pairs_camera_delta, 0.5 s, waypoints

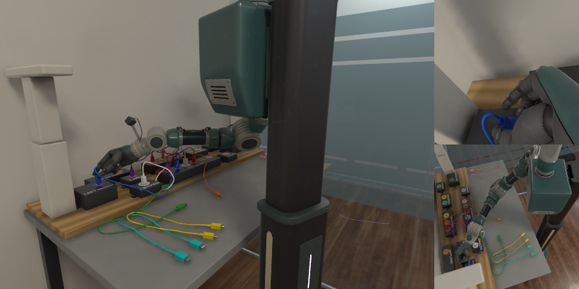R -395 95 881, -54 69 -47, -71 -8 70, 14, tips 15 27 124, 15 67 126, 6 43 74, -10 40 66, -22 40 59. Base. Camera 402, -1 -97 -23

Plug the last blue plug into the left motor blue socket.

position x=-2 y=-6 z=-3 rotation rx=+15.4 ry=-2.7 rz=-10.6 grip=-1 thumb thumb_x=+0 thumb_y=+0 thumb_z=+0 index index_x=+0 index_y=+0 index_z=+0 middle middle_x=+0 middle_y=+0 middle_z=-1 ring ring_x=+0 ring_y=+0 ring_z=+0 little little_x=+0 little_y=+0 little_z=+0 | base forward=+0 left=+0 turn_left=+0.0
